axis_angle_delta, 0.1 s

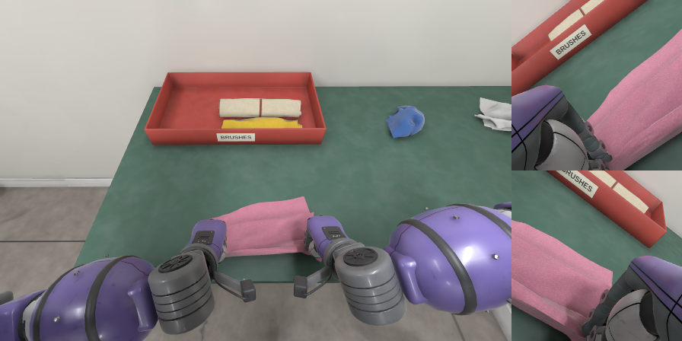R 295 -125 42, 0 0 -100, 100 2 0, 0, tips 14 44 124, 22 50 125, 6 53 126, -13 47 122. L 288 80 41, 0 1 -100, -100 -3 0, 0, tips 14 -40 124, 22 -49 125, 5 -51 124, -13 -47 122. Base. Head 0 54. Camera 141 0 549, 59 0 -81, 0 -100 0

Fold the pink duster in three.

right position: -0.5 0.0 -0.1; rotation: 0.08 0.30 0.95 0.5; thumb: 0.7 3.7 -2.2; index: -0.3 -2.1 -1.1; middle: -0.1 -1.3 -0.7; ring: 0.0 0.1 0.0
left position: -1.0 -0.1 -0.1; rotation: -0.07 0.04 1.00 0.5; thumb: 0.7 -3.8 -2.1; index: -0.4 2.3 -1.2; middle: 0.0 1.0 -0.5; ring: 0.0 0.0 0.0
base: 0.0 0.0 0.0
head: -0.1 0.0
